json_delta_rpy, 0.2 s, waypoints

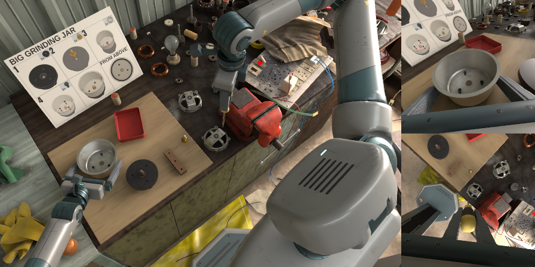R 437 -202 329, -1 0 -100, 49 -87 0, 29. L 689 159 29, 56 -66 -50, -77 -64 0, 128. Base. Camera 109 201 1080, 35 -33 -88, -68 -73 0

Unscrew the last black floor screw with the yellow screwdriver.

{"right": {"position": {"x": -0.4, "y": 0.2, "z": 0.4}, "rotation": {"roll": -0.1, "pitch": 0.0, "yaw": 0.0}, "grip": 0.00}, "left": {"position": {"x": -20.3, "y": 23.4, "z": 13.6}}, "base": {"forward": 0.1, "left": -0.1, "turn_left": 0.0}}
